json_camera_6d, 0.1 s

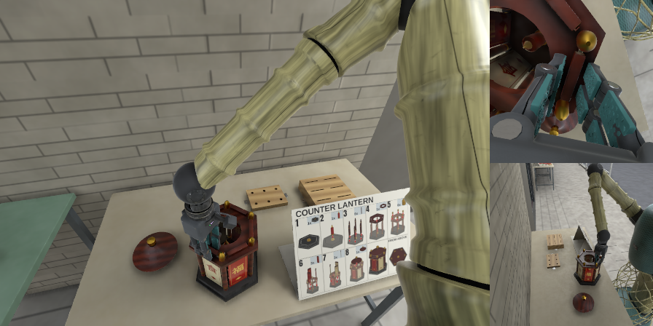R -101 225 581, 1 80 60, -50 52 -69, 26. Base. Head -15 37. Camera 764, 0 -79 -61
{"arm": {"position": [-0.101, 0.225, 0.581], "rotation": [0.865, 0.299, -0.403, -0.502, 0.525, -0.688], "gripper": 0.026}, "base": [0.000, 0.000, 0.000], "head": [-0.262, 0.654]}

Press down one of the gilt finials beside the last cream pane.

{"arm": {"position": [-0.101, 0.219, 0.577], "rotation": [0.865, 0.298, -0.403, -0.501, 0.526, -0.687], "gripper": 0.026}, "base": [0.000, 0.000, 0.001], "head": [-0.262, 0.654]}
